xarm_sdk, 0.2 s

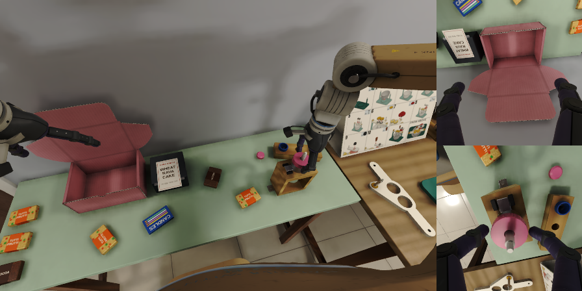R 356 -357 168, -1 0 -100, 95 -33 -1, 57, tips 0 -38 146, 0 36 147. L 437 249 332, 34 -2 -94, 7 100 0, 126, tips 0 75 146, 0 -74 147. Base. Camera 88 -20 692, 59 -16 -80, -26 -97 0
right.set_servo_cartesian([356.4, -357.0, 168.4, -179.4, 0.4, 71.0])
right.set_gripper_position(387)
right.move_thumb(0.0, -37.6, 145.8)
right.move_index(0.0, 36.4, 146.6)
left.set_servo_cartesian([437.4, 249.4, 332.3, -180.0, 19.8, 175.9])
left.set_gripper_position(850)
left.move_thumb(0.0, 74.6, 146.0)
left.move_index(0.0, -74.1, 146.5)
base.move(0.0, 0.0, 0.0)

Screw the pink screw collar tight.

right.set_servo_cartesian([355.9, -357.1, 167.9, -179.8, 0.3, 77.3])
right.set_gripper_position(394)
right.move_index(0.0, 36.6, 146.6)
left.set_servo_cartesian([437.5, 249.5, 332.4, -180.0, 19.9, 175.9])
base.move(0.3, -0.1, 0.0)
